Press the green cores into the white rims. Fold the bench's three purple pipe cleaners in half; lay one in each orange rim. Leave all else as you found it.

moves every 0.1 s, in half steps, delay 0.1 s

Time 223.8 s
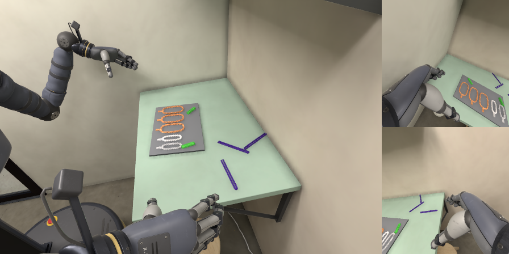C540 R486583302509565575600494493096t515488623i521606624m504606625r487607622l472604602e407613244 L422577445556564448434497425096t515512623i521394624m504394625r487393622l472396602e332608430

hold
Rm500498500
Ri498500500m500481499r500489501l500498501
Ri496500500m500456485r500458494l502476507
Ri495500500m502445462r502437467l506446496
Rm502459456r503450448l507439468
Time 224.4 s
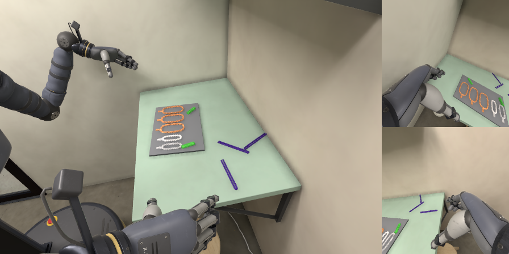C540 R486583302509565575600494493075t515488623i517605624m505552599r488550602l476562605e407613244 L422577445556564448434497425096t515512623i521394624m504394625r487393622l472396602e332608430

Ri498500500m502483469l505462455
Rl501489465
Rm500499494l500500486
Rt500501500i500499500m500500496r500501495l500501494
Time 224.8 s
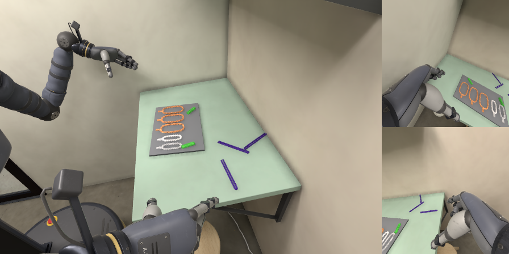C540 R486583302509565575600494493071t515488623i515605624m506543576r490540570l478538563e407613244 L422577445556564448434497425096t515512623i521394624m504394625r487393622l472396602e332608430

Rt500509501i500491501 L504502492500502500500
Rt500513501i500489501 L513504482501506502500
Rt500514499i500485495r500500499 L525506463501512502500
Rt500512493i500486489 L535510444501520504500
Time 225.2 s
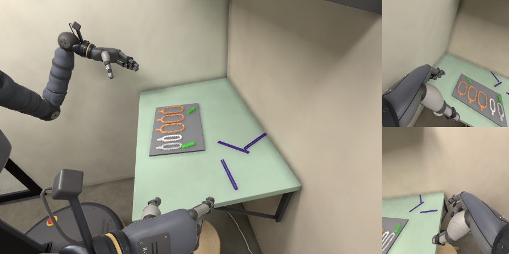C540 R486583302509565575600494493048t515503623i516588622m506544575r490541566l478539560e407613244 L426578439552565445429497430096t515512623i521394624m504394625r487393622l472396602e333608430

Rt500513486i500486483 L540512430502526506500
Rt501511485i501489488 L541514421502528506500
Rt501512489i501490494 L539516415502528506500
Rt501512495i501490499 L534518413503528508500
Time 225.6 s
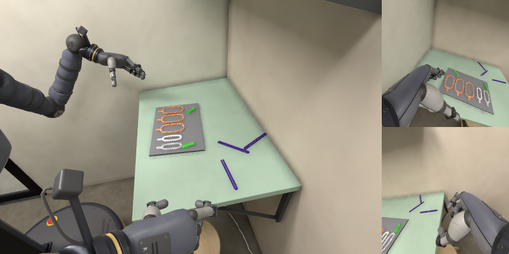C540 R486583302509565575600494493025t516518608i516573608m506544575r490540566l478539560e407613244 L434582421536568437416494446096t515512623i521394624m504394625r487393622l472396602e338606433

Ri502488500 L528518415503528508500
Rt501509499i501495500 L521518420505526507500
Ri501495500 L514514433504522505500e532500499
Rt501505500 L509510454503516503500
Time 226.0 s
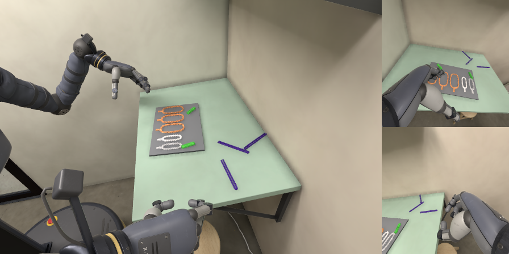C540 R486583302509565575600494493010t517529606i518564608m506544575r490540566l478539560e407613244 L437585406521572433408491461096t515512623i521394624m504394625r487393622l472396602e345605435

Rt500497500i500497499l500500499 L504506475501510502500
Rt500504497i501490495m500500497r500500498l501501498 L501502491
Rt500501500i500499500m500500499r500499500l501500500 L499500498
Rt500507498i501494498m500500499r500500499l500500499
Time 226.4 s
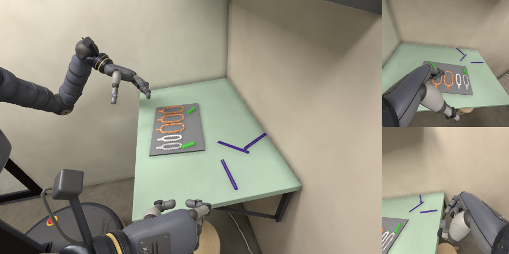C540 R486583302509565575600494493004t517531605i519558606m506544573r490540565l479539559e407613244 L437586403519572433407491464096t515512623i521394624m504394625r487393622l472396602e347605434

Rt500500501i499505502m500500502r500500501l500500501
B503500505
B510500519
B519501538
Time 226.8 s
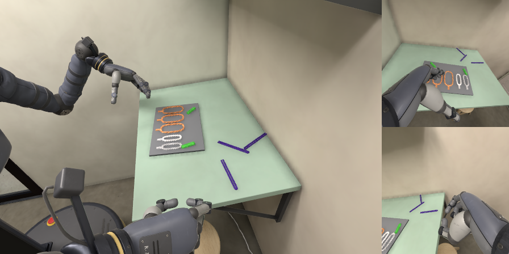C540 R487583305508565576600494495006t517532606i518562607m506544574r490540566l479539560e410613246 L437586405521572434408491462096t515512623i521394624m504394625r487393622l472396602e346605435

R504502505 L501502504 B527501554
B531502562
L499500503500498500500 B533502564
L498500501 B531502560
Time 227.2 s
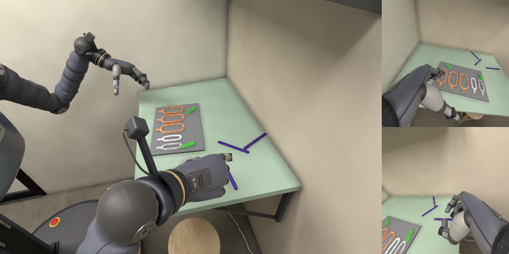C540 R500583336494565576599494513006t517531606i518563607m506544574r490540566l479539560e434613264 L432586426532572438416491446096t515512623i521394624m504394625r487393622l472396602e338605438

L500500500500500500500 B525501549
B517501534
B508500515
R498498494 L500498496
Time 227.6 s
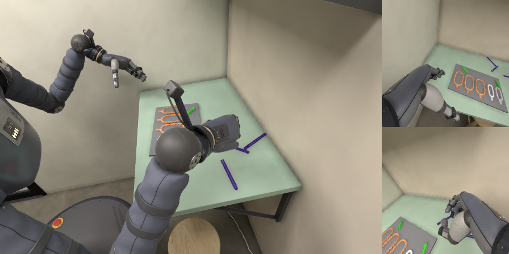C540 R505584355486565574597494523006t517531606i518563607m506544574r490540566l479539560e447613276 L429586437538572442423491437096t515512623i521394624m504394625r487393622l472396602e333605439

hold
hold
hold
hold
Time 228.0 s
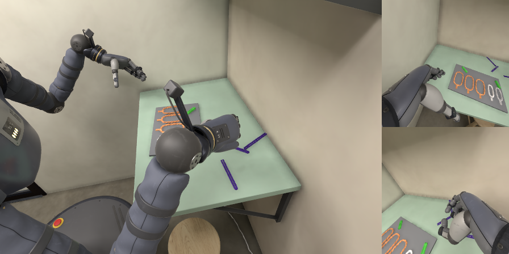C540 R505584354487565575597494523006t517531606i518563607m506544574r490540566l479539560e446613276 L429586437538572442422491438096t515512623i521394624m504394625r487393622l472396602e334605439

hold
R496496508498496494500
R494494517494492489500
R489490528492486484500
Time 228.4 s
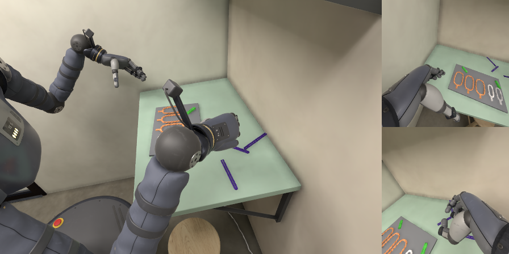C540 R504583356487568572596490527006t517531606i518563607m506544574r490540566l479539560e448612276 L429586437538572442422491438096t515512623i521394624m504394625r487393622l472396602e334605439

R486490531490482478500
R487490528490484480500
R491494521493488486500
R495496510497494492500
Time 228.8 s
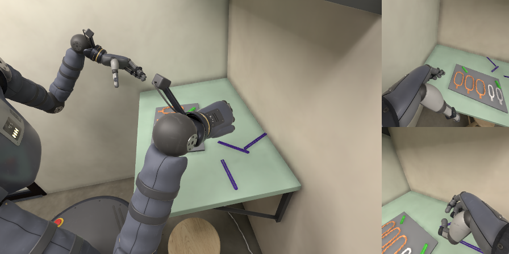C540 R502581361489574567591480537006t517531606i518563607m506544574r490540566l479539560e451610277 L429586437538572442422491438096t515512623i521394624m504394625r487393622l472396602e334605439

hold
hold
hold
R500500500500498500500
R496498506498496494500
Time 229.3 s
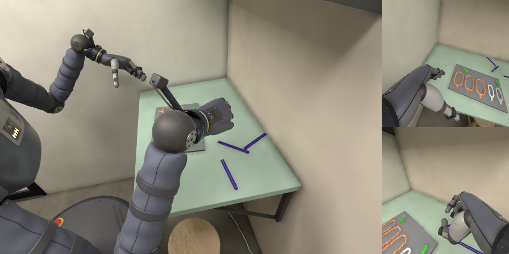C540 R502581362489574566590479539006t517531606i518563607m506544574r490540566l479539560e451610277 L429586437538572442422491438096t515512623i521394624m504394625r487393622l472396602e334605439

R491496516493490488500
R485494529490484478500e520484497
R482492537487478471500e530476493
R475494541482472464500e535470491
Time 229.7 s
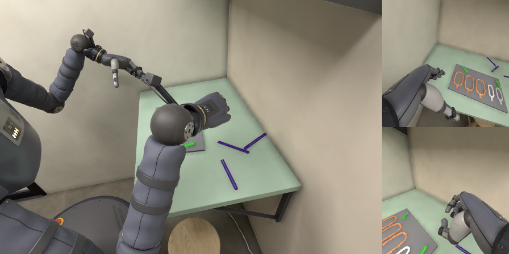C540 R499580367493580560581470550006t517531606i518563607m506544574r490540566l479539560e455607276 L429586437538572442422491438096t515512623i521394624m504394625r487393622l472396602e334605440

R470498545478466457500e540464492
R466506547476462451500e541458489
R465514545472460448500e542454487
R467522538471458445500e541448483
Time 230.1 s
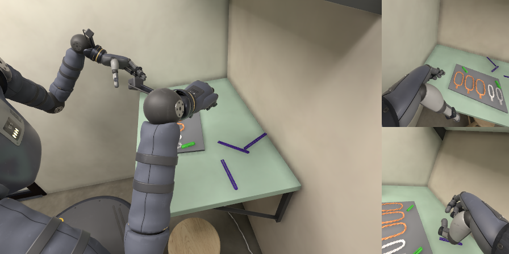C540 R493582376508589544551458575006t517531606i518563607m506544574r490540566l479539560e464599274 L429586437538572442422491438096t515512623i521394624m504394625r487393622l472396602e334605440

R470532528469456445500e539446479
R475540518470456447500e536444476
R482546509469458450500e531444476
R489550500469460452500e527446475
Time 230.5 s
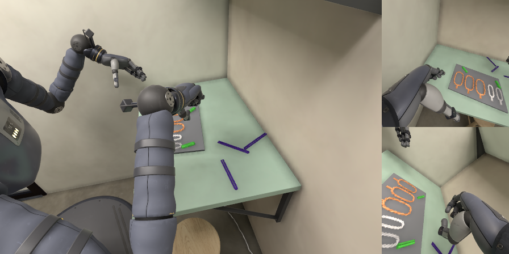C540 R488591380536589528504469595006t517531606i518563607m506544574r490540566l479539560e472587270 L429586437538572442422491438096t515512623i521394624m504394625r487393622l472396602e334605439

R494550489471464457500e523448475
R498550484473468463500e518454474
R501544480477472468500e513458478
R503538480480476475500e509464479
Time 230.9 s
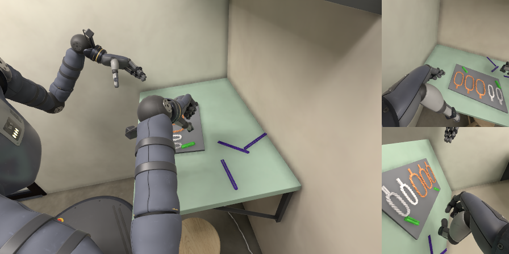C540 R489601376554581522476490597006t517531606i518563607m506544574r490540566l479539560e476577265 L429586437538572442422491438096t515512623i521394624m504394625r487393622l472396602e334606440

R504530482484480480500e506472483
R505524483488486485500e504478488
R502516489493492492500
hold
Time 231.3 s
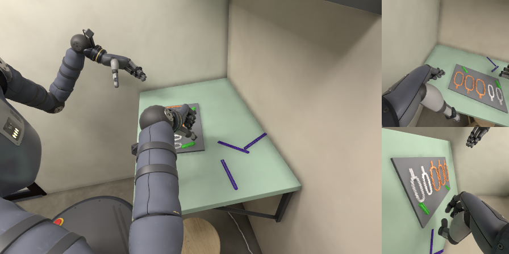C540 R490605373559578521467500594006t517531606i518563607m506544574r490540566l479539560e476572262 L429586437538572442422491438096t515512623i521394624m504394625r487393622l472396602e334605440

hold
R492510503500500500500
R485522506500498500500
R483536506
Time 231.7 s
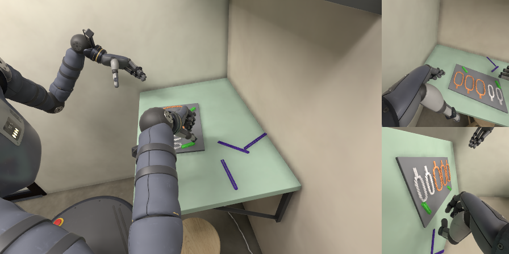C540 R488608374559578521466500594006t517531606i518563607m506544574r490540566l479539560e476574262 L429586437538572442422491438096t515512623i521394624m504394625r487393622l472396602e334605440

R487540505
R492540501
R498534501
R500528500
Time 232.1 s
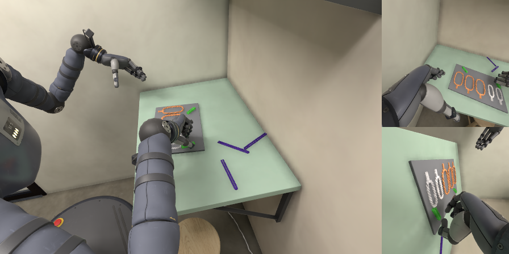C540 R487617374559578522466500594006t517531606i518563607m506544574r490540566l479539560e474578263 L429586437538572442422491438096t515512623i521394624m504394625r487393622l472396602e334605440

R498524501t500504500i500496500
R498516501t500505500
R500508500i501495500
Ri501495500
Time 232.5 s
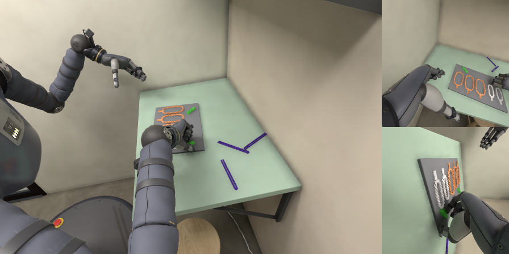C540 R486620374559578522466500594001t517535606i518560608m506543574r490540566l479539560e473580263 L429586437538572442422491438096t515512623i521394624m504394625r487393622l472396602e334605440

Rt500498500i500499500
Rt500501499i500497498m500500498r500500498l500500499
Rt501505497i501495496m500500497r500500497l500500497
Ri501494496m500500497l501500497
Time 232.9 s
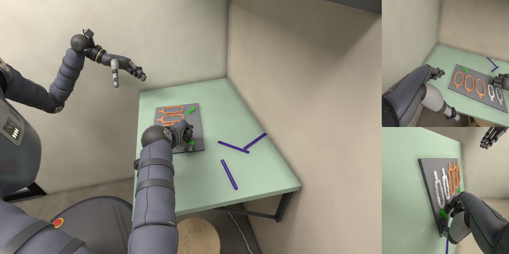C540 R487620374559578522466500594001t517535606i518558607m506544573r490540565l479539558e473580263 L429586437538572442422491438096t515512623i521394624m504394625r487393622l472396602e334605440

Rt501507497i501493497m500500497r500500497
Rm500500497r500500497l501501498
Rm500500497l500500498
Rt501507497i501493497m500500497r500500497l500500498
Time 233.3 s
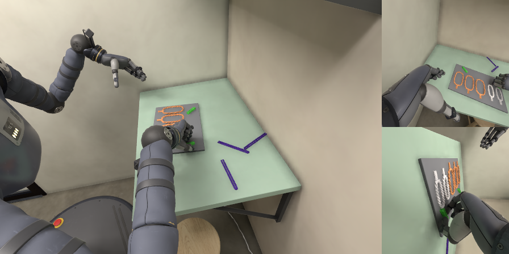C540 R487620374559578522466500594000t518536605i518557608m506544568r490540561l479540555e473580263 L429586437538572442422491438096t515512623i521394624m504394625r487393622l472396602e334605440

Rm500500497l500500498
R500498500m500500497r500500497l500501498
R500488500
R498474501500502500500m500500497r500501498l500501498
R481460501500512500500
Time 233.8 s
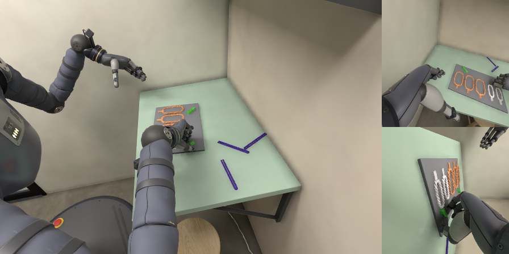C540 R487618374559578521466500594000t518536606i518557608m506544565r491540558l479541553e474579263 L429586437538572442422491438096t515512623i521394624m504394625r487393622l472396602e334605440

R462458501498524501500
R441478503497532499500m500501499r499501499l500501499
R433502504499534498500
R449520502502528499500
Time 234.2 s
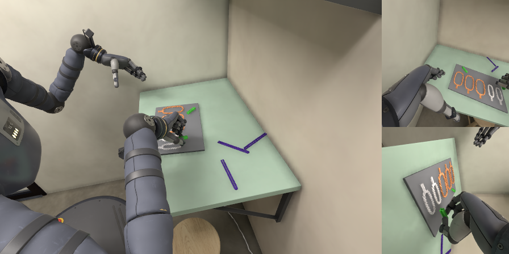C540 R476613374562578508486501599000t518536606i518557608m506544563r490542557l478542551e473586271 L429586437538572442422491438096t515512623i521394624m504394625r487393622l472396602e334605440

R472524500500518500500r500502499
R489518500500508500500
hold
hold
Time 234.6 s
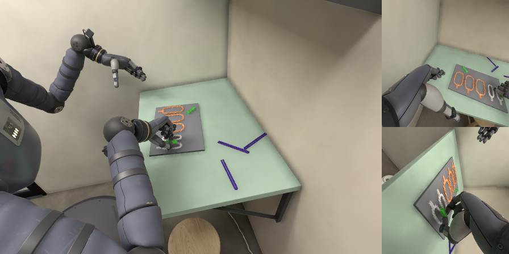C540 R472616374563578504495500600000t518536606i518557608m506545562r490543556l478542551e470590274 L429586437538572442422491438096t515512623i521394624m504394625r487393622l472396602e334605440

hold
R501508497
R500514496t501505498i501495497
R500514496t500502499i500498499
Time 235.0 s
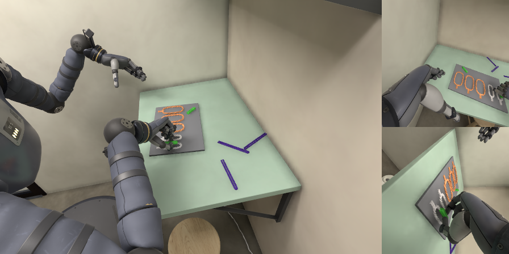C540 R472618373563578504494500600000t518536606i518557608m506545562r490543556l478542551e470591273 L429586437538572442422491438096t515512623i521394624m504394625r487393622l472396602e334605440

Rt500499500i500501500
Rt500498500i500502500
Rt500496501i500503500
R499504498t500497501
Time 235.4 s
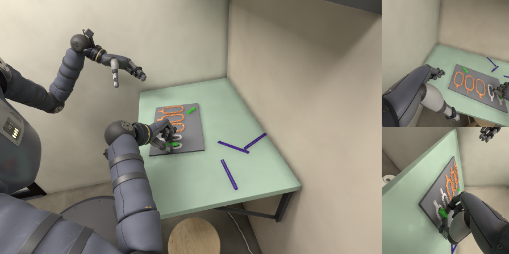C540 R472618373563578504494500600003t518534606i519558607m506545562r490543556l478542551e470591273 L429586437538572442422491438096t515512623i521394624m504394625r487393622l472396602e334605440

Rt500498500i499503501
hold
hold
R500496500
R500490500t500503501i500497501m500499512r500497510l501497509
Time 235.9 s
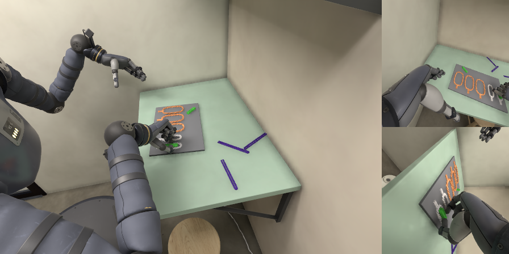C540 R472618373563578504494500600005t517532606i518560608m506545562r490543556l478542551e470591273 L429586437538572442422491438096t515512623i521394624m504394625r487393622l472396602e334605440

R501488502t500504501i500496501
R501490502i501495500
R501494502t500503500i501494500
Ri501494499r500500501
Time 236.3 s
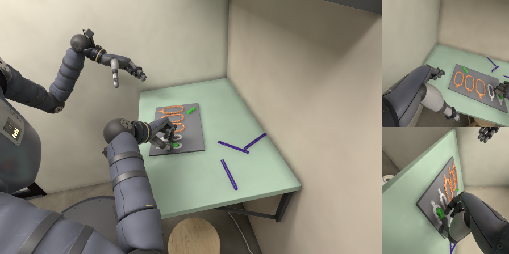C540 R472616374563578504494500600000t517536607i519555608m506543574r490540566l479539560e470590274 L429586437538572442422491438096t515512623i521394624m504394625r487393622l472396602e334605440

R500506500t500502499
R500514500t500503500e501498497
R499520498t500504500
R499522498t500504500
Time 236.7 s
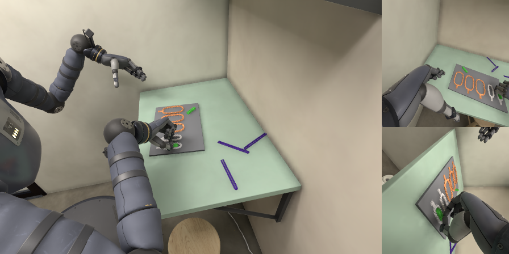C540 R472617374563577504494499600000t517539606i519551607m506543574r490540566l479539560e470590273 L429586437538572442422491438096t515512623i521394624m504394625r487393622l472396602e334605440

R499528498t501504500
R499532498t501501499i500499500
R499532496t501503498i500497499m500500498r500500498l500500498
Rt502505497i501495498m500500497r500500497
